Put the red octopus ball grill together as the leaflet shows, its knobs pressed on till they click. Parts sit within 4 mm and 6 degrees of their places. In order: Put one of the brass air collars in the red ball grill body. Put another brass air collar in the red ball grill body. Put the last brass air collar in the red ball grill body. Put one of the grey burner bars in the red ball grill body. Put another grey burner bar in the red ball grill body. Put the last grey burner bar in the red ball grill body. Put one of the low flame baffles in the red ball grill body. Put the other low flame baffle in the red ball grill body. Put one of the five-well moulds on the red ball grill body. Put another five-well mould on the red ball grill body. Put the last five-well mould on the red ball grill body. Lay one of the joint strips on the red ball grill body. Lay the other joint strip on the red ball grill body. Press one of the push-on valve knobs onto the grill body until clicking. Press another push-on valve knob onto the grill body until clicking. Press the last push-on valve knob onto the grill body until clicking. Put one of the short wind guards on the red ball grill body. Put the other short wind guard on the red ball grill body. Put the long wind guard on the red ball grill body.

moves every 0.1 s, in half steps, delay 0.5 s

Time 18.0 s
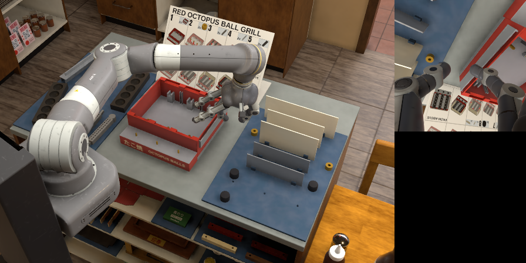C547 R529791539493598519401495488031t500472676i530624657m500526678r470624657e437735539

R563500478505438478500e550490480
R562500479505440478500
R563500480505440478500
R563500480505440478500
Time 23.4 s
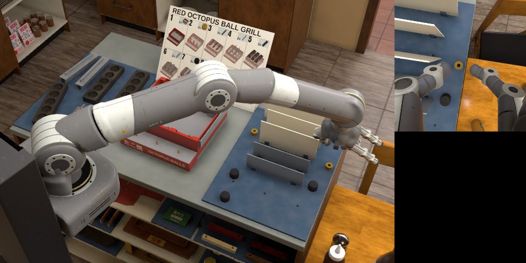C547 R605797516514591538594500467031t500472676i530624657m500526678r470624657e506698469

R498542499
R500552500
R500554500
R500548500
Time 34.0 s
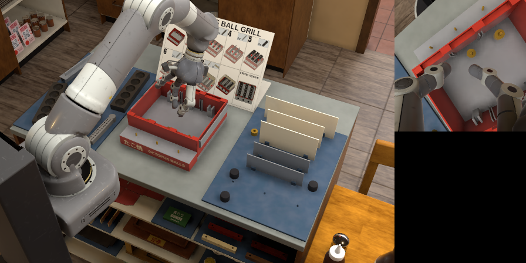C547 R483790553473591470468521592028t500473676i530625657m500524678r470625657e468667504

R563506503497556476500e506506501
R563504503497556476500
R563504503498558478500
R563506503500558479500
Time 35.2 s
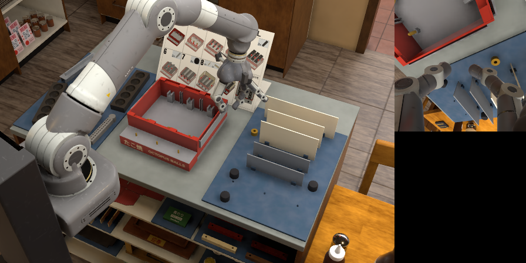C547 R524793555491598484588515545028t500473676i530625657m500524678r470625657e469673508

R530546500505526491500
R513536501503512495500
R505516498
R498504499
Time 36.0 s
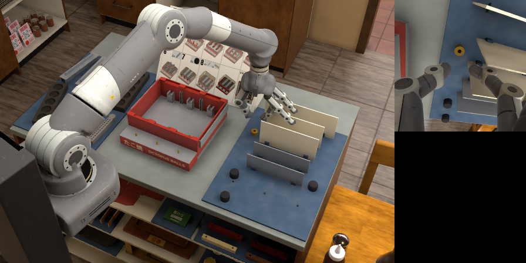C547 R546805556502600492597496476028t500473676i530625657m500525678r470625657e474686512

R499546502
R500544500
R501544498
R500542500
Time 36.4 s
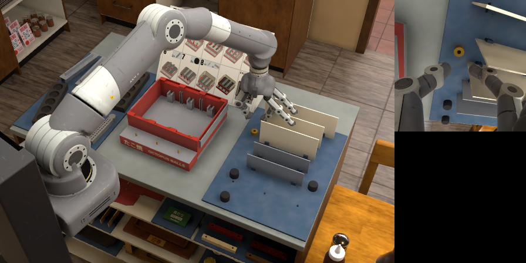C547 R546805556503600492597496476028t500473676i530625657m500525678r470625657e474687512

R499534502
R500524500
R500512500
hold
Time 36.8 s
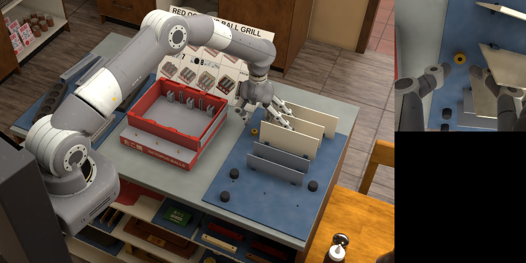C547 R546815556502600492597496477028t500473676i530625657m500525678r470625657e476694514

hold
Rt500505500m500495500
Rm500494500
Rt500505500
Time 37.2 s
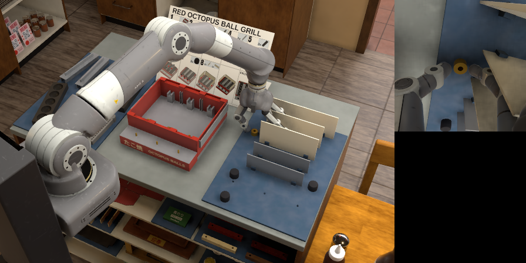C547 R546822556502600492597496476028t500473676i530625657m500525678r470625657e477697515

Rt500502499m500497499
Rt500506498i500497503m500491497r500498502
Rt500510496i500493506m500484493r500494505
Rt500512495i500493506m500481492r500491508
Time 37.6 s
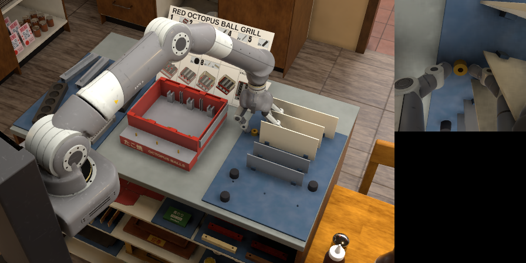C547 R546822556503600492597496477022t500476676i530625657m500521678r470625657e477697515

Ri500492506r500492507
Rt500512496i500492506r500492506
Ri500492506m500482493r500492506
Ri500492505r500494504
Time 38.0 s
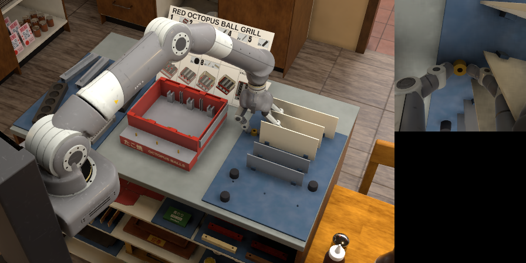C547 R546822556503600492597496477018t500478676i530622659m500519678r470623659e477697515

R500494500i500492505
R500468500i500492505
R500438500i500492505r500502499
R500418500i500492505
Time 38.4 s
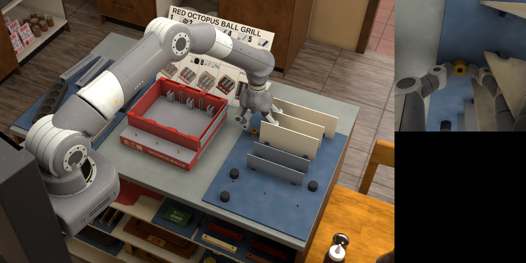C547 R546822556503600492597496477017t500478675i530614665m500518677r470612667e477697515

R498414499
R496414498500502500500
R489418496498506499500
R458432488497514501500
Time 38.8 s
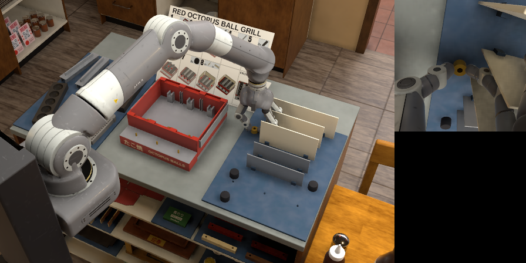C547 R546815557503600492597495477017t500478675i530603672m500518677r470604673e476692514

R426454484497524501500
R402484478496532498500
R388506475495536497500
R383516472495538497500
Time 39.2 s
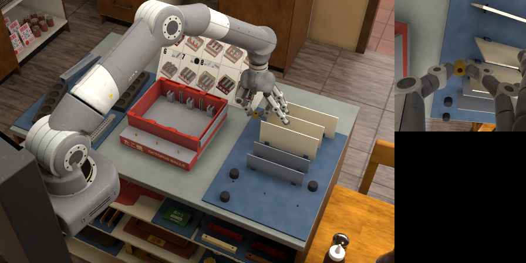C547 R545799556503600493597495475017t500478675i530598676m500518677r470607671e473683512

R383518472495538497500
R381518471495538497500
R387520472495538497500
R408532476496530498500
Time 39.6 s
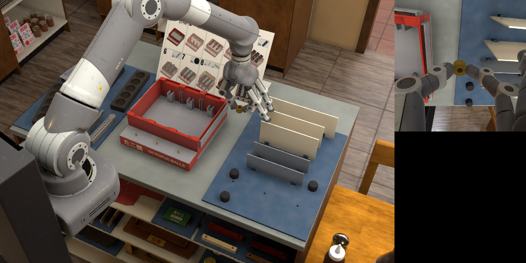C547 R527791552503600491590493456017t500478675i530598676m500518677r470607671e461668511

R434542484498522499500
R464548491497512501500
R484546496497504501500
R494530499500502500500
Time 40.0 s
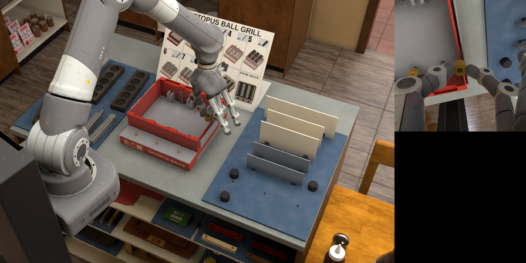C547 R501795545503599487573489432017t500478675i530598676m500518677r470607671e444659512

hold
hold
hold
R502506501
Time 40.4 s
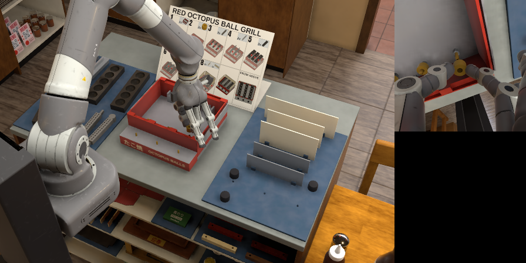C547 R489804542502599485562487423017t500478675i530598676m500518677r470607671e436659515

R502514501
R501516503498500499500
R499516502495500497500
R499518502491500495500
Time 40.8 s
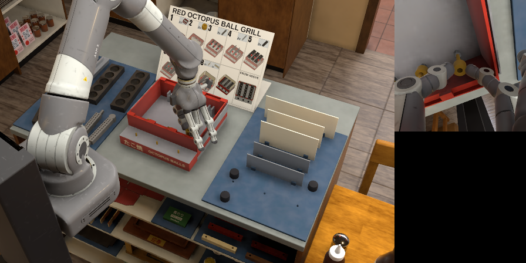C547 R488807542502599485561487422017t500478675i530598676m500518677r470607671e437661517

R499520502489500491500
R499520502489500491500
R499518502491500495500
R500512500
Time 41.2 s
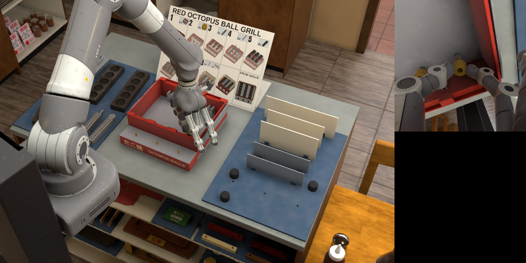C547 R488810542502599484561486422017t500478675i530598676m500518677r470607671e437663518

R500506500
hold
hold
Rt500505498m500490496r500501500
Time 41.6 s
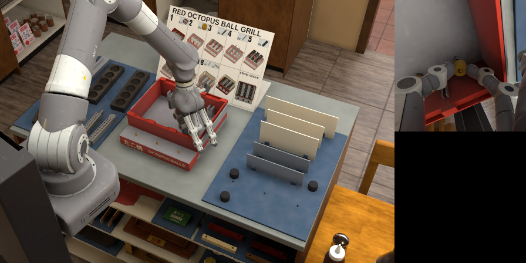C547 R488814543507597476560476424017t500480675i530598676m500519678r470607671e432670525

Rt500499500m500499500
Rt500498500m500501500
Rt500497500m500502500r500500501
Rm500502500r500498501
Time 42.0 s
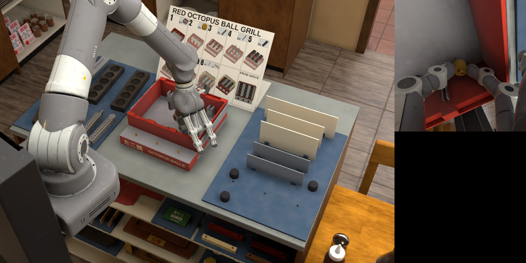C547 R488815543507597476560476424017t500480675i530598676m500519678r470607671e432671525

Rt500498500i500502499m500503500r500501500
Ri500514492r500508495
Rt500498501i500520487r500512492
Ri500518488r500516488
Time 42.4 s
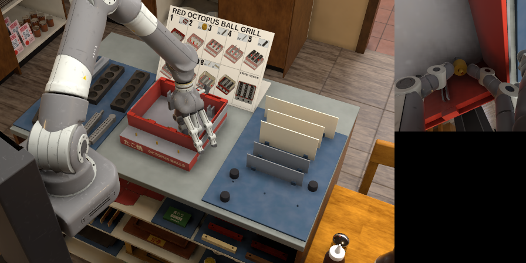C547 R488815543507597475560476424020t500478675i530598676m500521679r470607671e432671525

Ri500513489r500512490
Rt500499500i500509493r500507494
Rr500505496
hold
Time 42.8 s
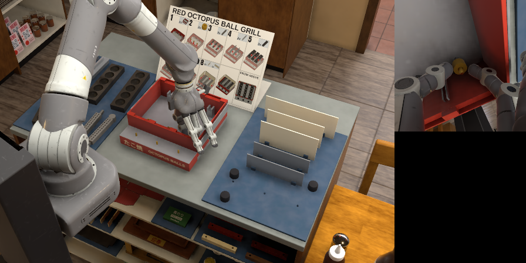C547 R488815543507597475560476424025t500476675i530605672m500524678r470609670e432671525

R500488500i500505496
R500468500r500502498
R500448500
R498438499e489460471
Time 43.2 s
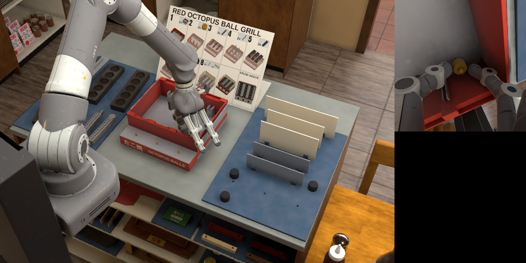C547 R488815543507597475560476424026t500474676i530620662m500524678r470620661e432671525

R501440498e490462472
R501452498e491472479
R500470500e495484488
hold
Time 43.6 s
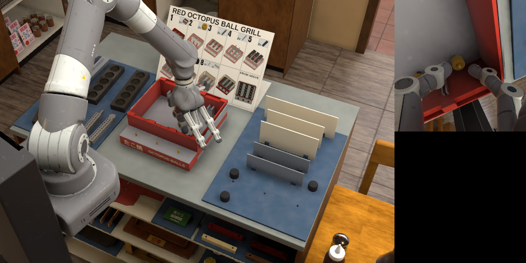C547 R488808543508597476560476424027t500474676i530624657m500524678r470624657e430667522

hold
hold
hold
Rt500496501i500498501m500503501r500499501
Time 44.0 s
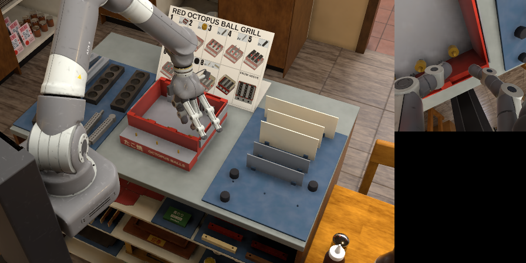C547 R488798542508597476560476424027t500474676i530625657m500524678r470624657e428661518

Rt500481506i500490508m500519505r500491508
Rt500457506i500479515m500539505r500479515
Rt500441500i500472518m500554501r500471518
Rt500448494i500475514m500544496r500476513
Rt500468493m500529494r500485507
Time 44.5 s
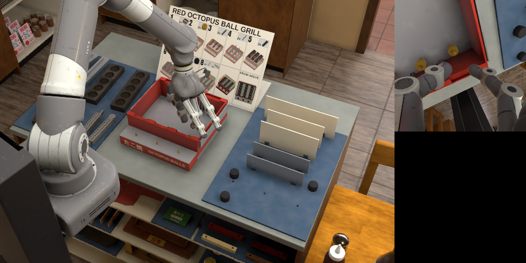C547 R488798542507597475560476424027t500474676i530625657m500524678r470624657e428660517

Rm500515495r500493503
hold
hold
R477482505502496501500t500507499i500491500m500492499r500491500
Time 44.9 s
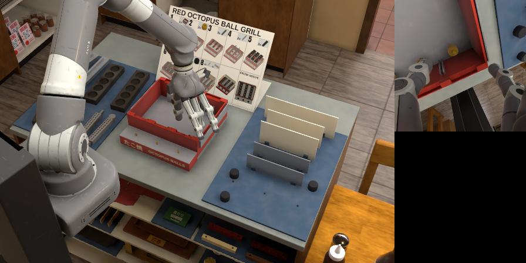C547 R488798542507597475560476424116t500430682i530602673m500569684r470601673e428660517

R449468513504494502500t500511499i500487500m500488500r500487500
R430474516503490504500t500511500i500488500m500488500r500488500
R420488517504488505500t500509500i500489500m500488500r500489500
R418498521504488505500t500508500i500488500m500488500r500488500
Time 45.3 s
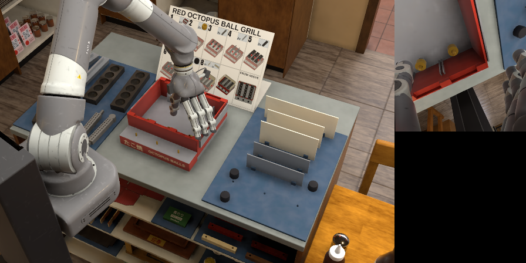C547 R488798542507597475560476424152t500409676i530591678m500590678r470591678e428660517

R415502522503488506500t500507500i500488500m500488500r500488500
R415504522503488506500t500506499i500489500m500488500r500489500
R416504520506488506500t500507499i500488500m500488500r500488500
R416504520506488506500t500508499i500488500m500488500r500488500
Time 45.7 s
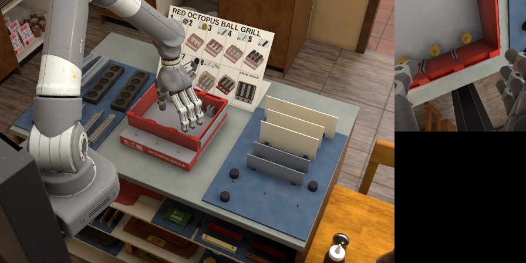C547 R474793546507598479566480428132t500420676i530576678m500576678r470576678e421654512

R416506520506488506500t500509500i500488500m500488500r500488500
R416506520504488505500t500510500i500488500m500488500r500488500
R418504521504488505500t500510500i500488500m500488500r500488500
R416504520507488504500t500511500i500488500m500488500r500488500
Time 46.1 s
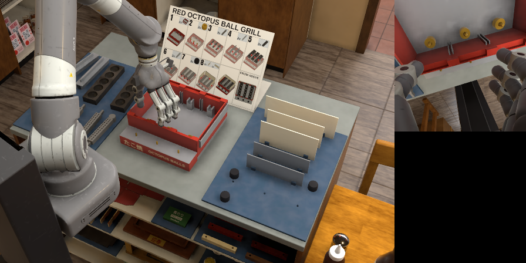C547 R455793551505598483574485434109t500428676i530562678m500560678r470562678e414651510

R416506520507488504500t500511500i500488500m500488500r500488500
R416506520506488506500t500511500i500488500m500488500r500488500
R416506520506488506500t500512500i500488500m500488500r500488500
R416504520507488504500t500512500i500489500m500495500r500489500
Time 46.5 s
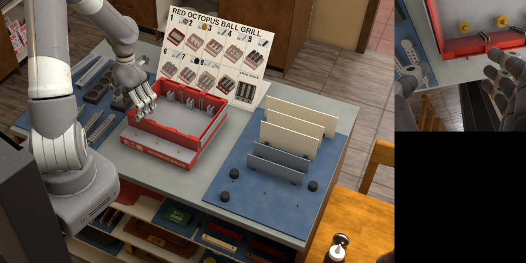C547 R436795555503599487580490441085t500438676i530547678m500546678r470547678e407649508

R416504520505488503500t500512500i500495500m500495500r500495500
R416508520505488503500t500512500i500496500m500496500r500496500
R418512521507488504500t500512500
R418516521507488504500t500504500i500499500m500499500r500499500
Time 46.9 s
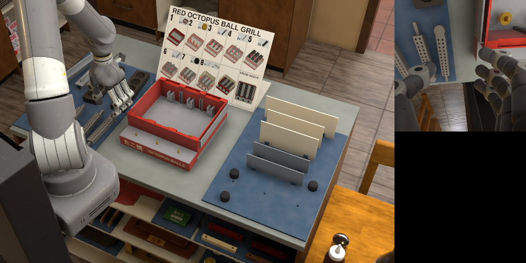C547 R417796560501600492585495448058t500451676i530533678m500532678r470533678e401649506

R423522519507488504500t500503499i500497499m500497499r500497499
R431534517505490503500t500503500i500499500m500499500r500499500
R445544513505492503500t500505500m500500501r500501500
R464550507i500501500m500501500r500501500
